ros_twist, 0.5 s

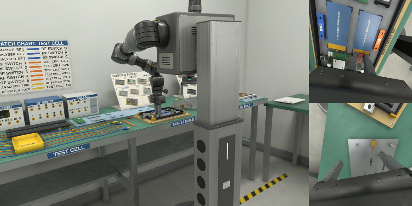R 468 -300 116, 0 0 -100, 76 65 0, 110. L 379 34 38, 0 0 -100, -100 -6 0, 19. Base. Camera -915 798 434, 85 -49 -21, -50 -86 -4

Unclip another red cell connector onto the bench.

right_twist: {linear: {x: 0.000, y: 0.000, z: 0.000}, angular: {x: 0.00, y: 0.00, z: 0.00}}
right_gripper: {position: 0.110}
left_twist: {linear: {x: 0.002, y: 0.000, z: -0.004}, angular: {x: 0.00, y: 0.00, z: 0.00}}
left_gripper: {position: 0.000}
cmd_vel: {linear: {x: 0.000, y: 0.000}, angular: {z: 0.000}}
